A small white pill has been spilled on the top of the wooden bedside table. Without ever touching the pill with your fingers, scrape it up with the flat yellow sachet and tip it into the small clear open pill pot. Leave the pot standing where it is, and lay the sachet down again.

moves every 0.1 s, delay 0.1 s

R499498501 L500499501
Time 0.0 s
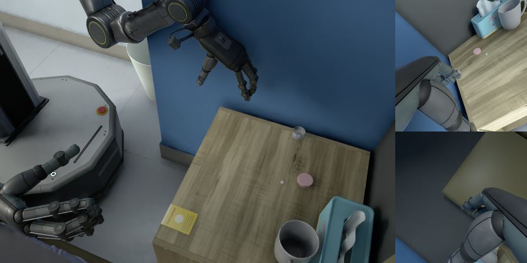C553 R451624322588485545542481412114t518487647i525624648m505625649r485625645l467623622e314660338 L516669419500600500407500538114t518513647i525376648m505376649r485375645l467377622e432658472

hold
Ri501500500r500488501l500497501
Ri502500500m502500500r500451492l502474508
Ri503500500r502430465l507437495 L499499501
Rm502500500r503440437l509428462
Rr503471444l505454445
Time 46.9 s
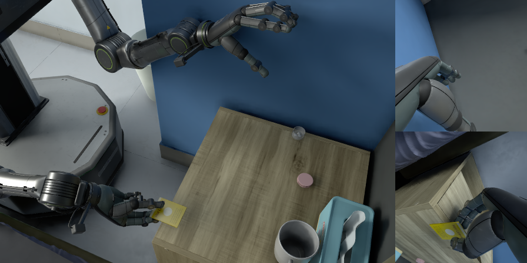C553 R473710349599506515494600498025t518533648i528576649m508577649r488548577l475546569e346700371 L540622400583520449481598508114t518513647i525376648m505375649r485375645l467377622e432682472

R485499506499499506500
R482500507499499509500
R482502507499499511500
R485505506499499513500
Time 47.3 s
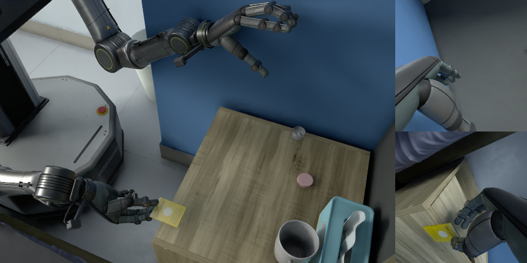C553 R468710351598514516486599497024t518535648i528576649m508577649r488548579l474546571e344700372 L540622400583520449481598508114t518513647i525376648m505375649r485375645l467377622e432682472

R490507504499499513500
R500505501499499509500
R509502497
R514500495
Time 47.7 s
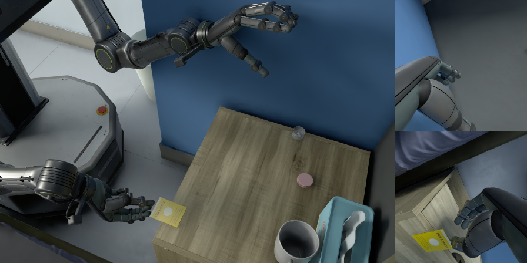C553 R466713352595527516473596496024t518535648i528576649m508577649r488548579l474546571e347700372 L540622400583520449481598508114t518513647i525376648m505375649r485375645l467377622e432682472

R516499494
R516499494
R514499495
R510499496
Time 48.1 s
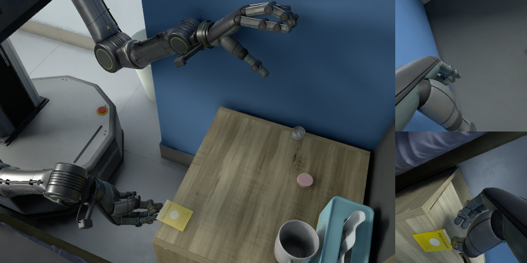C553 R471713350595528517473596496024t518535648i528576649m508577649r488548579l474546571e352699370 L540622400583520449481598508114t518513647i525376648m505375649r485375645l467377622e432682472

R504498499
R492495504500502501500
R480489509499504502500
R469479515499506503500
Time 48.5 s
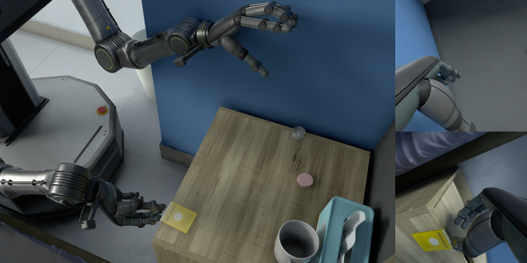C553 R472713349595528516472596496024t518535648i528576649m508577649r488548579l474546571e354699369 L540622400583520449481598508114t518513647i525376648m505375649r485375645l467377622e432682472

R465469517499508503500
R467460517500508503500
R472458514500507503500
R481465510500505503500
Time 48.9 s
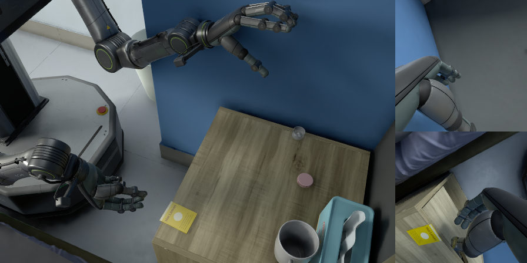C553 R460702355594532507468595498024t518535648i528576649m508577649r488548579l474546571e350701376 L540622401583520449481598508114t518513647i525376648m505375649r485375645l467377622e432682472

R488475506
hold
R498494501
hold
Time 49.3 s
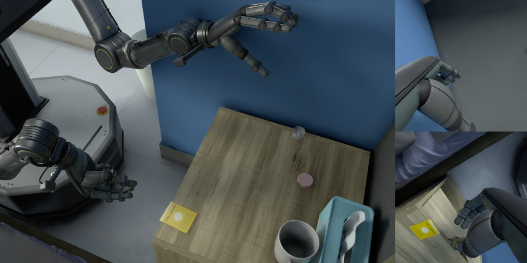C553 R455694356594534503466594499024t518535648i528576649m508577649r488548579l474546571e353700377 L540622400583520449481598508114t518513647i525376648m505375649r485375645l467377622e432682472

R500498501
hold
hold
hold
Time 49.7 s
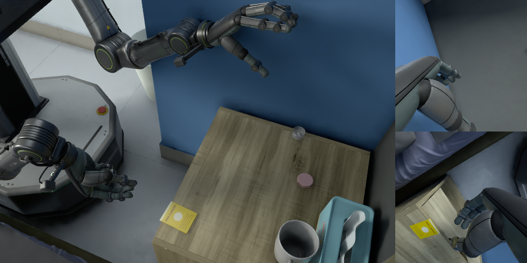C553 R456694356594534504466594499024t518535648i528576649m508577649r488548579l474546571e353700377 L540622400583520449481598508114t518513647i525376648m505375649r485375645l467377622e432682472

hold
hold
hold
hold
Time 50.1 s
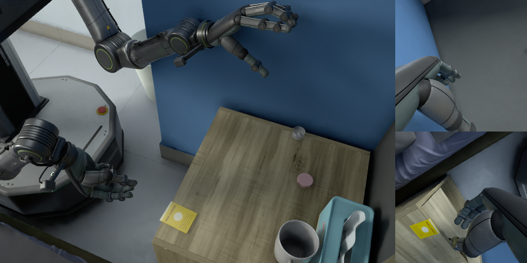C553 R456694356594534504466594499024t518535648i528576649m508577649r488548579l474546571e353700377 L540622400583520449481598508114t518513647i525376648m505375649r485375645l467377622e432682472

done
